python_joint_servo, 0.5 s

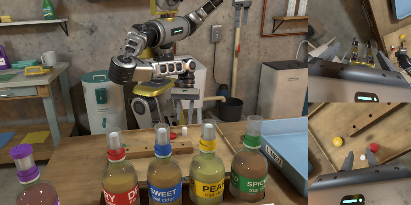R joints 60 65 -85 137 -130 101 140, 307 -292 101, 14 -36 -92, -93 -37 0, 37. L joints 136 33 -105 98 -51 97 -118, 383 128 427, 0 0 -100, 0 -100 0, 110. Torso joints 471. Base. Camera 717 -1050 529, -55 74 -38, 82 57 -5
right.servo_j([1.042, 1.137, -1.488, 2.387, -2.264, 1.770, 2.445])
right.gripper.move(0.037)
left.servo_j([2.374, 0.584, -1.828, 1.703, -0.893, 1.698, -2.066])
left.gripper.move(0.110)
torso.move(0.471)
base.move(0.000, 0.000, 0.000)

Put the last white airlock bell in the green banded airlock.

right.servo_j([0.975, 1.042, -1.535, 2.353, -2.348, 1.777, 2.531])
